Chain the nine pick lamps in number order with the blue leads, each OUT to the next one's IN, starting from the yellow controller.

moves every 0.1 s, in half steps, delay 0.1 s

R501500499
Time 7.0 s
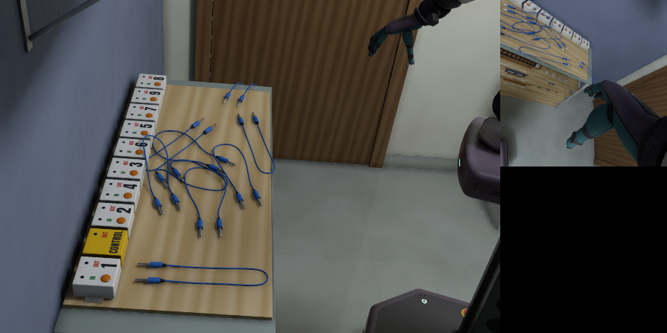C538 R621707656500600500406500533096t515488623i521606624m504606625r487607622l472604602e680605585

Rm500498500
Ri498500500m500481499r500489501l500498501
Ri496500500m500456485r500458494l502476507
Ri495500500m502445462r502437467l506446496
Rm502459456r503449447l507439468
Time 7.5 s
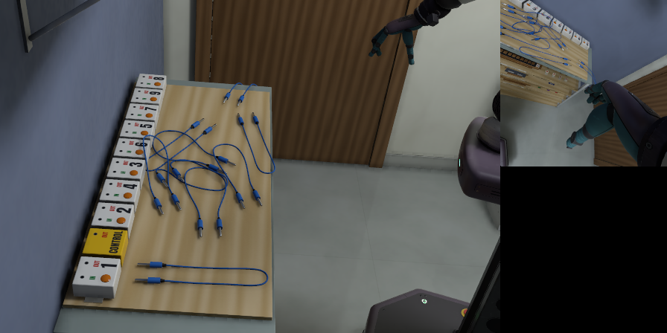C538 R621707656500600500406500533092t515488623i519606624m504584623r487590622l472598605e680605585

Ri498500500m502482469r502476456l505461455
Rr501496479l501489465
Rm500499493l500501483
Rr500500498
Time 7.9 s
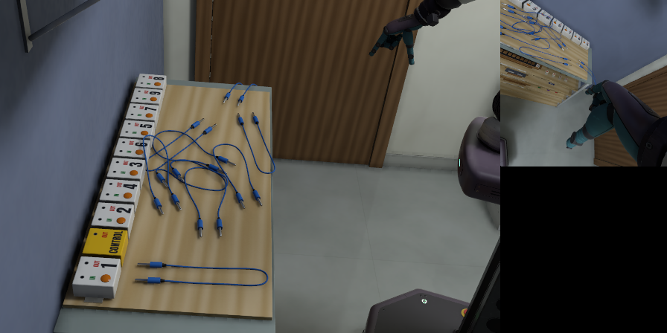C538 R621707656500600500406500533072t515488623i516605624m506544579r490539571l479538566e680605585

Rr500501496l501500497 B503501502
B511503507
Rr500500498 B523506513
R494500500r500500499 B535509520
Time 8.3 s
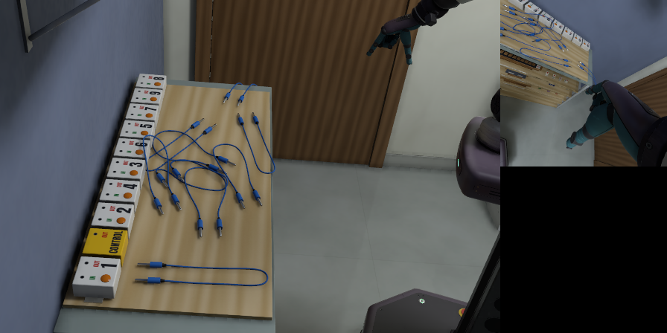C538 R618707655500600500405500532072t515488623i516605624m506543575r490540567l479539560e678605585

B544513525
B551515530
B557517533
B560518536
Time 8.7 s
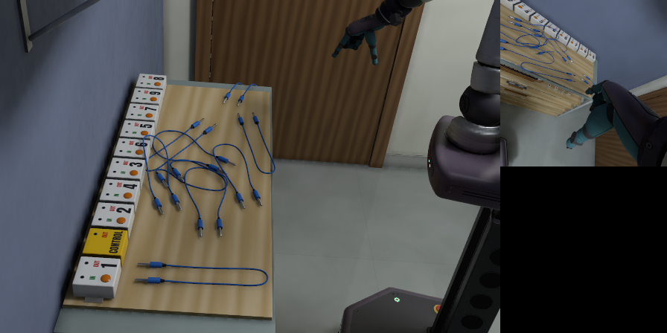C538 R589707650500600500403500524072t515488623i516605624m506543575r490540566l479539560e657605585

B561518536
B560518536
B558517534
B553515532
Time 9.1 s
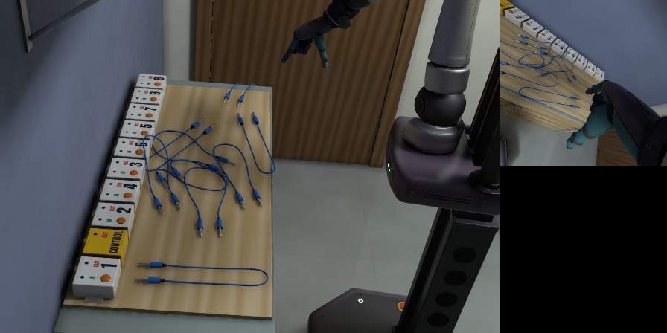C538 R551707638500600500401500513072t515488623i516605624m506543575r490540566l479539560e627605582

B546513528
B538511522
B528508516
B517504510
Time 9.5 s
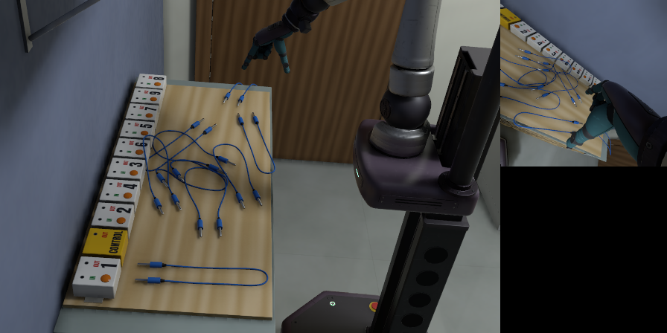C538 R526707627500600500400500505072t515488623i516605624m506543575r490540566l479539560e604605576

hold
hold
hold
hold
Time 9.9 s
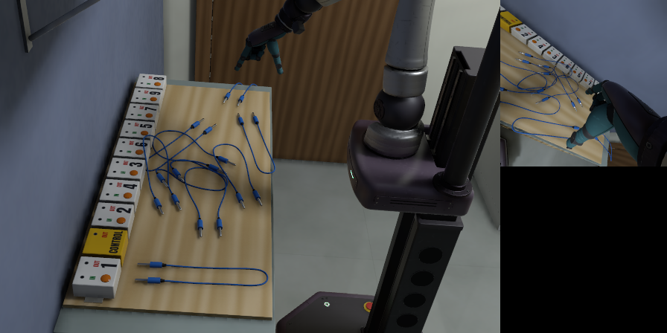C538 R523707626500600500400500504072t515488623i516605624m506543575r490540566l479539560e600605575

hold
hold
hold
hold
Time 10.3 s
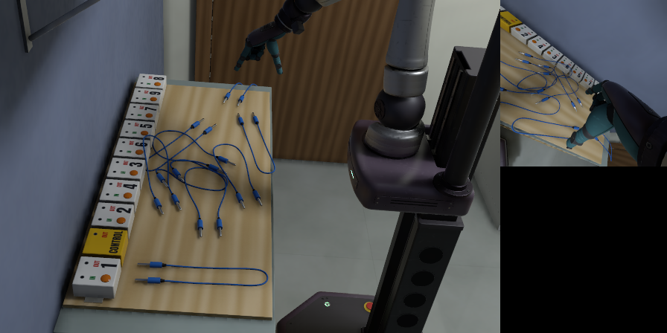C538 R523707626500600500400500504072t515488623i516605624m506543575r490540566l479539560e600605576

R494506480500506500500t500506502i500494502
R484516459497516500500t500512501i500489501
R467530424497528500500i500488501
R460538400496536502500t500511499i500489496
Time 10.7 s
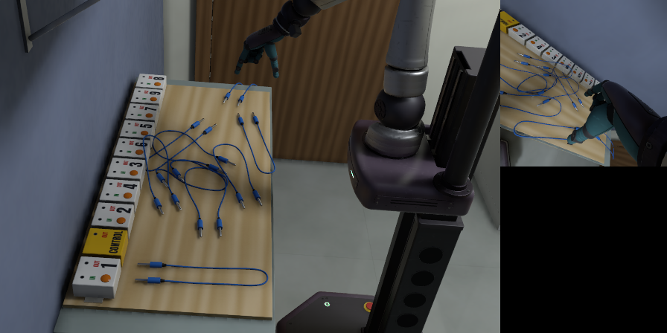C538 R521708622500600499400500509059t515496625i516596626m506543575r490540566l479539560e600605574

R458538399496536502500t500509495i500488489
R466534412496532502500t500511489i500487483
R470528427499528501500t501511483i501489486
R473526433499526501500t501510487i501490493
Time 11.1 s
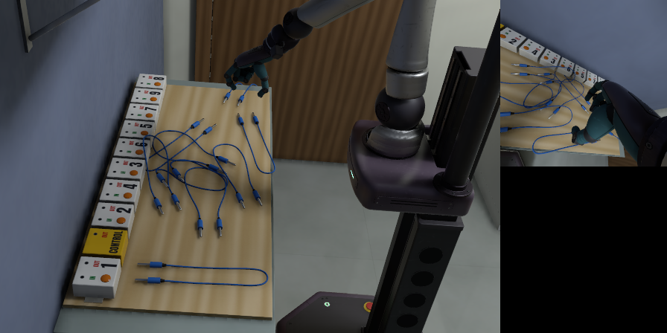C538 R514715606500600497404501529036t516510617i516579612m506543575r490540566l479539560e599604570

R476522441497522503500t501512492i501490498
R479518450497518503500t501510498
R482514458497516503500t501511499i501495500
R482514461499516501500t500503500i500498500e475502474
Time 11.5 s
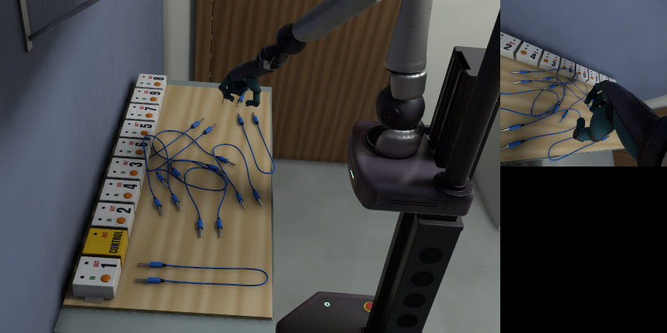C538 R510719597498600496408500540018t517523607i517569608m506543575r490540566l479539560e595604568

R485514461497514500500t500504497i502491496m500500498r500501498l500500498e474502469
R485514461497514500500t500499500i500498500m501500500r500501500l500500499e472504465
R485514461499514501500t500501500l500500501e469504457
R482514458499516501500t500504500i500496500m500501500r500499500l500500501
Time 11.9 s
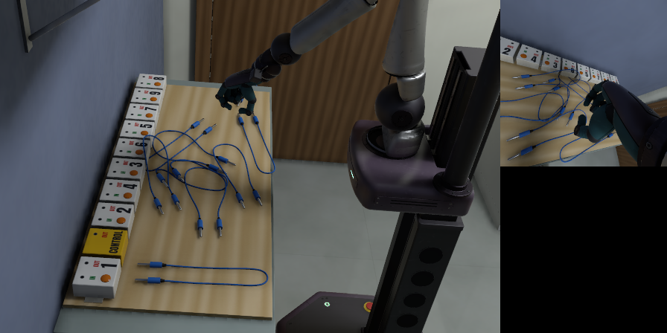C538 R507721590498600495412501548011t517527606i518564606m506543574r490541565l479539559e591605563

R479516452497518503500t500500501i500501501r500499500
R478518448497520503500t500500501m499500500
R478520445497520503500m500500501e466518423
R476520444499522501500e467522421
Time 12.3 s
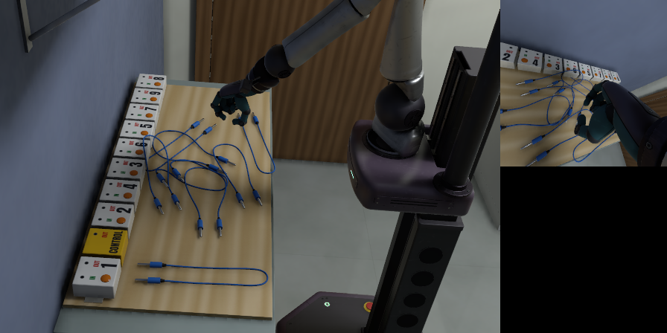C538 R504724582496600494417501557011t517528607i518565608m506544574r490540566l479539560e585606553

R469528423497530503500e463534400
R458538399497538503500e456548375
R449548377497546506500e455562362
R445552367497548506500e458572368
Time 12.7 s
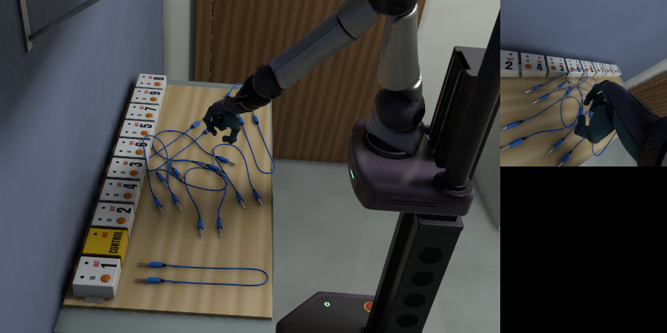C538 R498730569494600493429501570011t517528607i518565608m506544574r490540566l479539560e579611537

R445554364497550506500
R446554363496550507500
R446554363496552507500
R446554363496550507500
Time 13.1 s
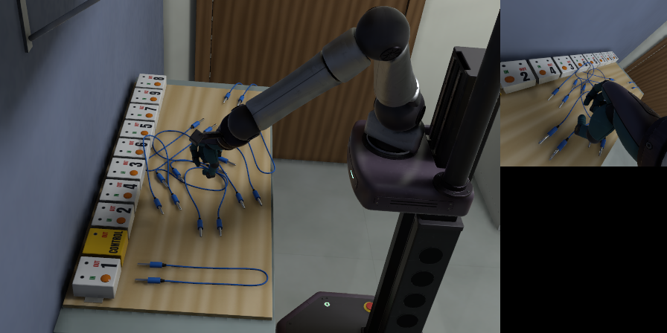C538 R488738546489599495452499588011t517528607i518565608m506544574r490540566l479539560e572624516

R446554363497550506500
R445554364497550506500
R446554365497550506500
R448552370497548506500
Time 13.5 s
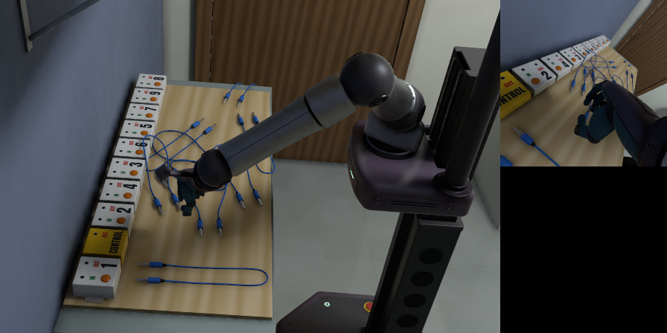C538 R478748523484599498480499598011t517528607i518565608m506544574r490540566l479539560e565640502

R457544389499540504500
R467534413497532503500
R481520448
R491508475499510501500
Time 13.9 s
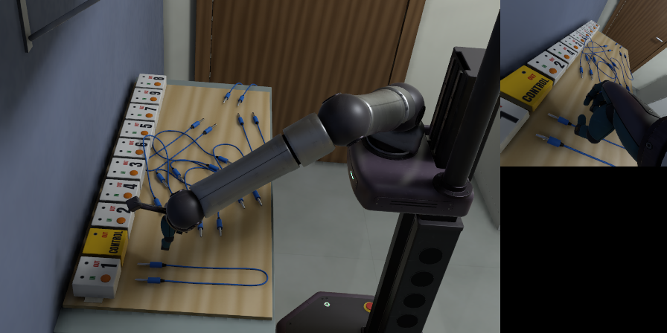C538 R470755505481598501503499600011t517528607i518565608m506544574r490540566l479539560e557659495

hold
R501498499
hold
hold
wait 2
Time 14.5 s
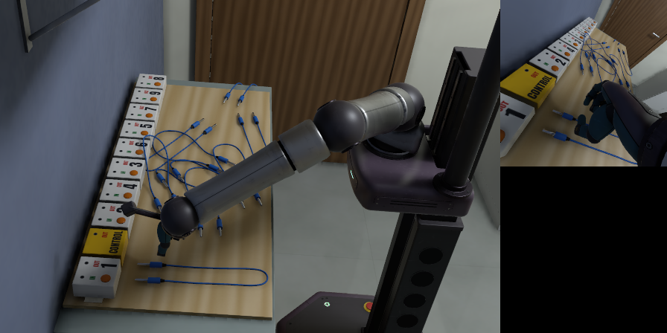C538 R469756503481598502506499600011t517528607i518565608m506544574r490540566l479539560e555663495

R503496503
R504496504
hold
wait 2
R500510503500498508500
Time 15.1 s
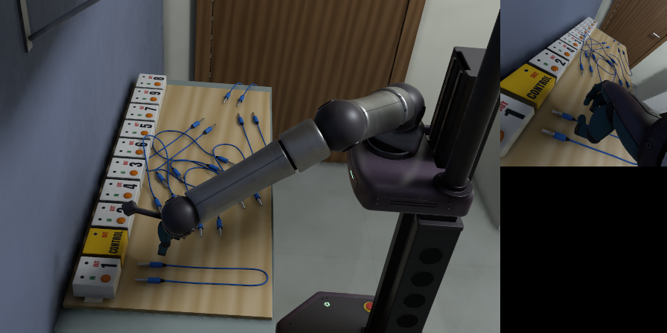C538 R470756503481598502506500600011t517528607i518565608m506544574r490540566l479539560e555662495

R497524503499496518500
R493546504501494531500
R490564504499492538500
R493576504499494535500
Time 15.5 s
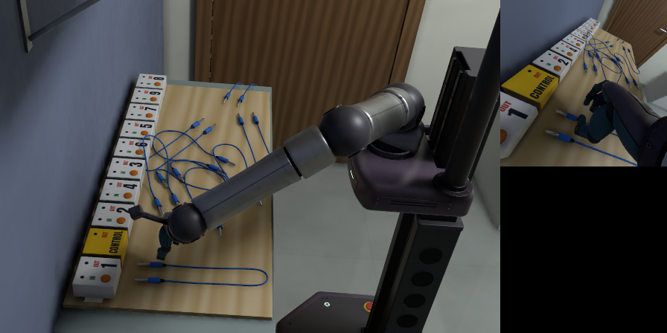C538 R468761503470595501503500600011t517528607i518565608m506544574r490540566l479539560e558664493

R496574504499496527500
R499558504
R500540503
R500522503500498503500e494516500
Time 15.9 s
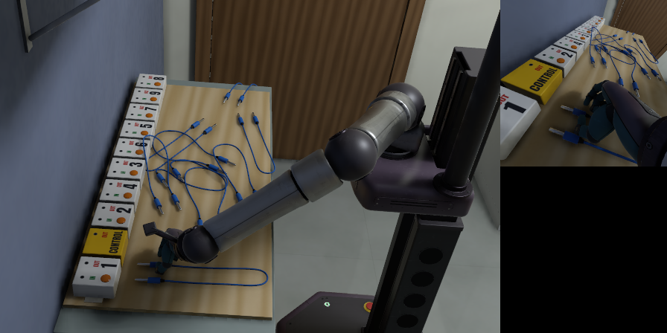C538 R466772503457590500501500600011t517528607i518565608m506544574r490540566l479539560e561673487

R502512504
R502508507
R503506506
R502506504t500500499
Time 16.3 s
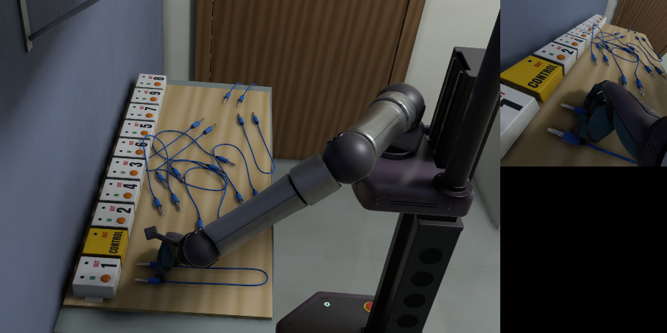C538 R466775504456590500500500600011t517529607i518565608m506544574r490540566l479539560e561675487

R503502503
hold
hold
hold
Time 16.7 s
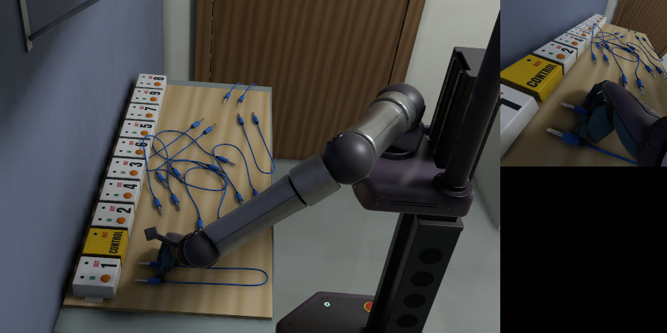C538 R466775504456590500500500600011t517529606i518565608m506544574r490540566l479539560e560676487

hold
Rt500505500i500495500
R501498501
R501498501i500495500
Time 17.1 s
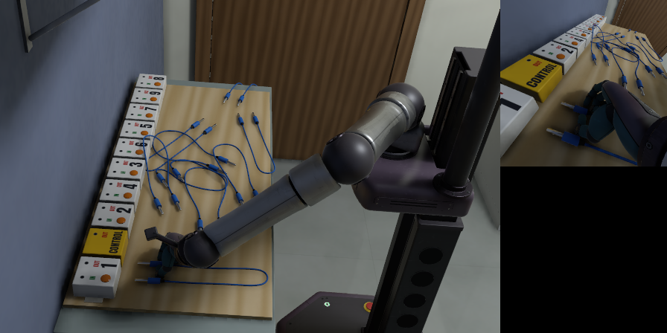C538 R466775504456590500500500600010t517529606i518565608m506544574r490540566l479539560e561676487

Rt500497500i500495500
Ri501495500
Ri501495500
Ri501495500
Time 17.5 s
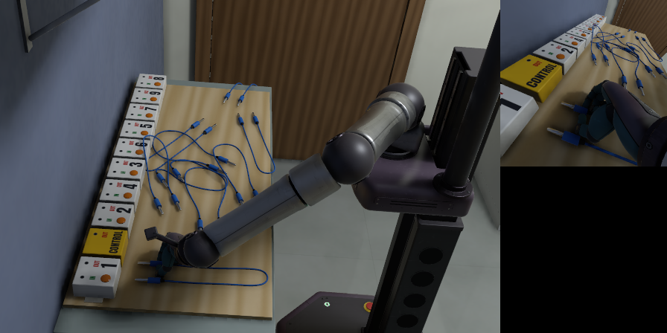C538 R466775504456590500500500600006t517530606i518558608m506544574r490540566l479539560e560676487

Ri500495500
Rt500502500i500499499m500500499
Rt500505498i500497497m500500497r500501498l500500498
Rt501506498i501497497r500500497l501500497
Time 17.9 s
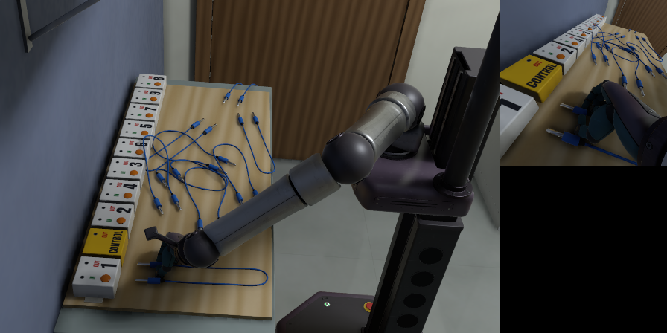C538 R466775504456590500500500600005t517529606i519555608m506544574r490540566l479539560e560676487

Rt500502499i500498498m500500497r500500497
Rm500500497r500500497l501501497
Rt500499499m500500497r500500497
Rm500500497l500500498
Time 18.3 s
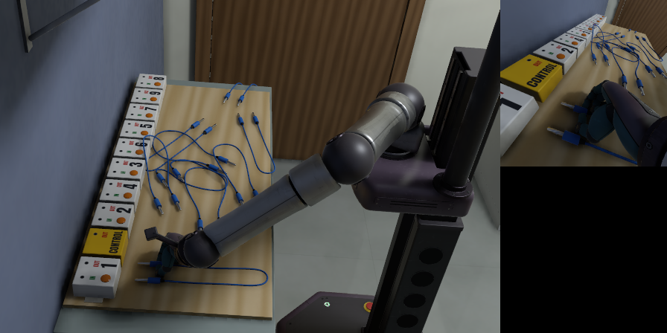C538 R466775504456590500500500600004t518531606i519556607m507544570r490540562l479540556e560676487

Rm500500497r500501498l500501498
Rt500502500i501497499
hold
hold
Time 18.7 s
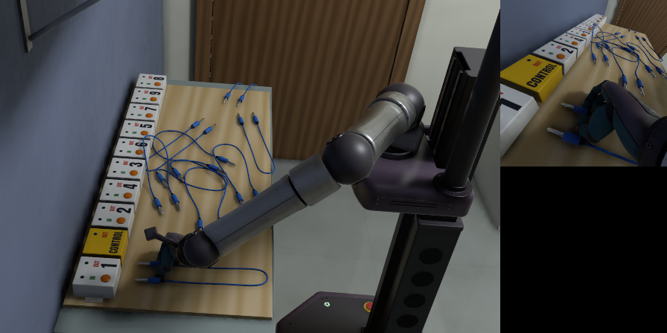C538 R466775504456590500500500600004t518531606i519556607m507544567r490541559l479541554e560676487

hold
R503492503
R502480504500498500500
R499462504500490494500
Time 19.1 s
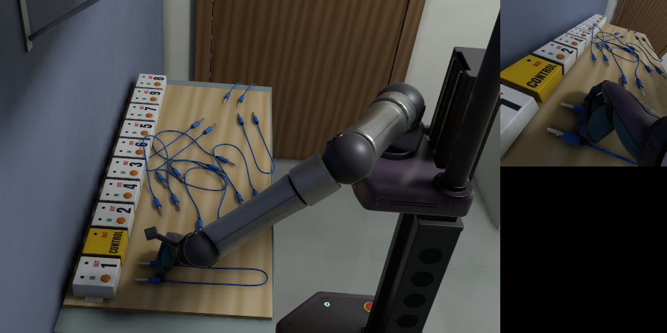C538 R466775504456590500500500600004t518532606i519556608m507544566r490541559l479541554e561675487

R494442506500478489500
R489436509501464482500
R483440512504450476500
R480450512508440472500
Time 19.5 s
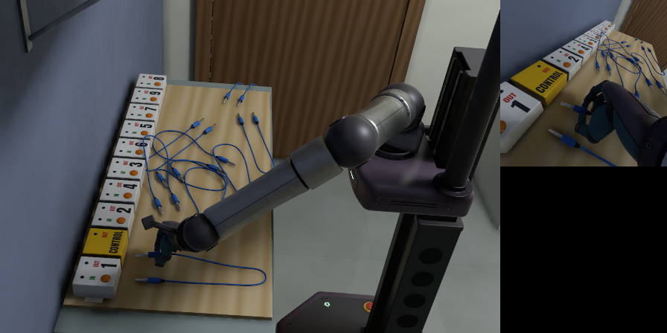C538 R465766505463593494486500599004t518532607i519556608m507544566r490541559l479541554e561667489

R480458512511436469500
R480462512512434470500
R479466510516434471500
R480468509518434473500
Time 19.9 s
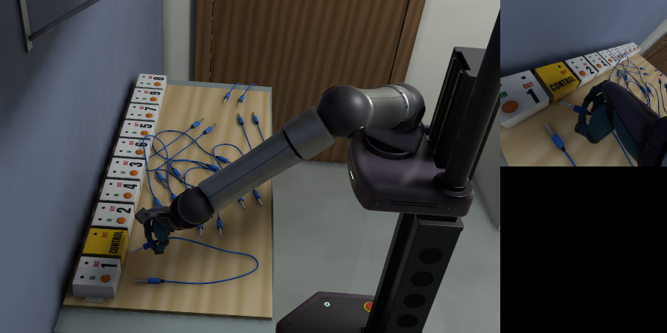C538 R462760506483598490452500588004t518532607i519556608m507544566r490541559l479541554e556656497

R480472509521434476500
R482472507522434477500
R482474507525434480500
R483474506528434482500
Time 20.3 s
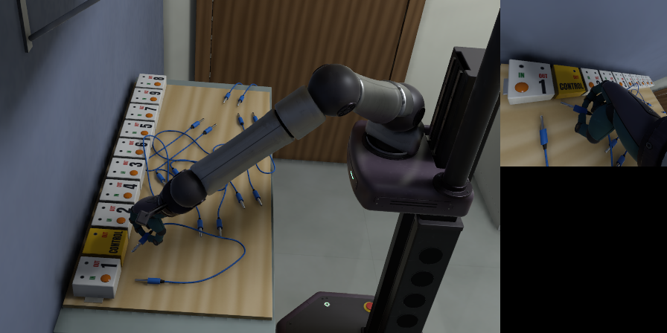C538 R459755508500600500422500563004t518532607i519556608m507544566r490541559l479541554e552649505

R483474506529434484500
R486474506531434488500
R486474506531434491500
R487476507532434495500t499502498r499501499
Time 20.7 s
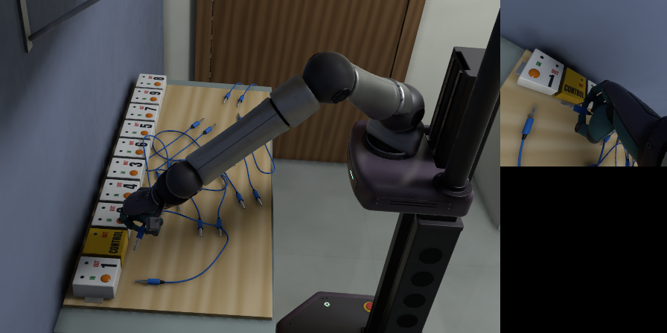C538 R457752509506599516406500534004t518532607i519556608m507544566r490541559l479541554e549646511

R486478506532434498500i500497499m500500499
R486478506533434501500i500496499l500500499
R487480507533436504500
R487480507533436506500r500501499
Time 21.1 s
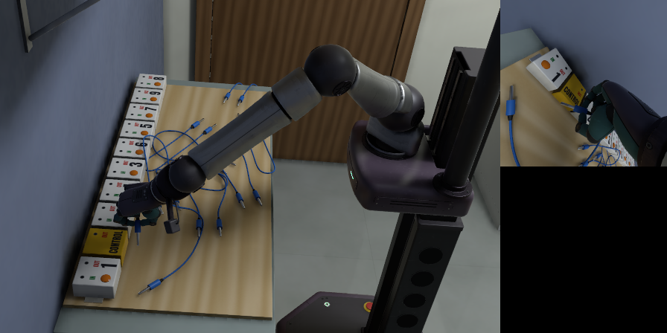C538 R453747511496593537400499491003t517532606i519556608m507544566r490542559l478541553e550643513

R487480507533436509500t500503498i501495497m500501499r500501498l500500499
R487480507531434511500t500504498i501494497m500501498l500501499
R486482509530434515500i501493496l500501499
R486486512527434518500t500504497r500501499
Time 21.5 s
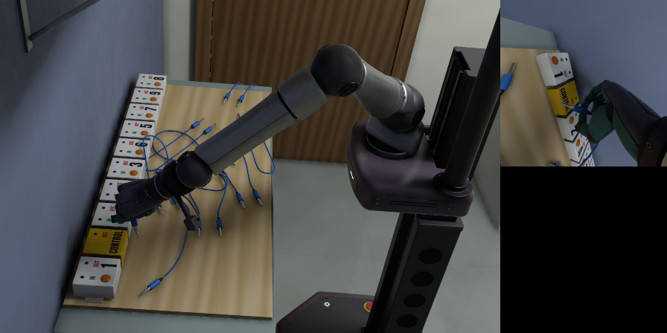C538 R450745512478585548409500459003t517533606i519556608m507545565r490542557l478541552e553642511

R486486512526434519500m500500499l500500499
R483482512523434522500t500501498i501495497
R479478510520434525500t500499499i501496498l501500500
R471478511519434529500t500500499i501495498m500500501r500499501
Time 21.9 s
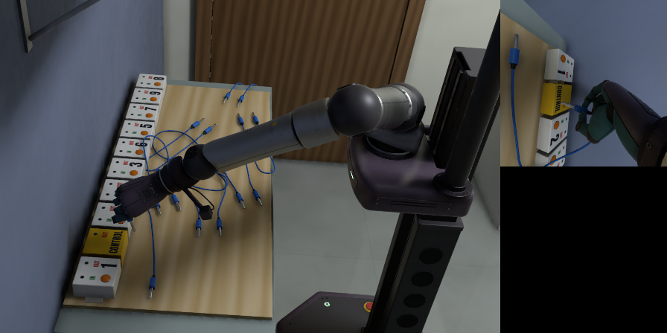C538 R446742514448572546434500425003t518533606i518557609m507545563r490543556l478542551e561653495

R462482514516434532500t500502498i501494497r500499500
R451490514513434532500
R435502516511434532500t499504498i501494497m500500499r500501499
R430518513506438531500i502493496
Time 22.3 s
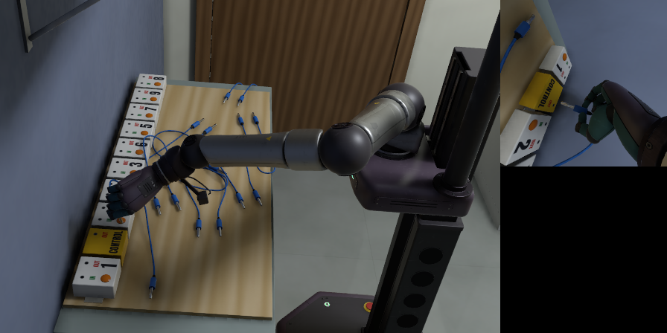C538 R438739515423558527467500406003t518533606i518556608m507545564r490542557l478542551e559672489

R435540513505448527500t500504498i502492496e409590560
R451548511500462520500t500504497e429580554
R472546506500478511500i500493496
R487532505t500502497i500494496
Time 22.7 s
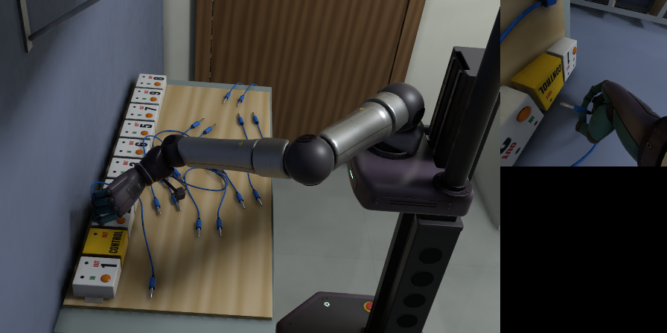C538 R427745516411545505494500400002t518533606i520556609m507545563r490543556l478542551e544686498

R499516501500496503500t499500499i500496498
Rt499499499m500500501r500499501
Rm500500502l500499501
R501500501r500499502
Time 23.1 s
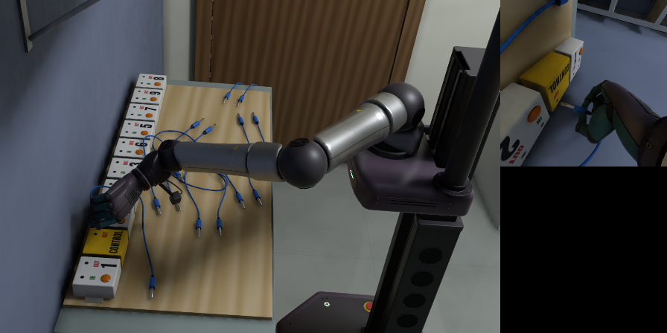C538 R426748516410544503497500400004t517532606i519556608m507545563r490543557l478542551e542690500

Rm500499502l500499501
hold
R501504501494500503500
R500510500489500506500
R500512500
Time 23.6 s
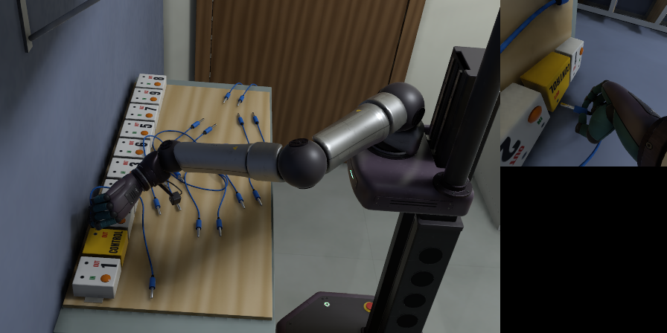C538 R426748516410543503497500400003t517532606i519556608m507544565r490542558l478541553e541690500

R501510501
R503510503497500503500
R503512503
R503510503
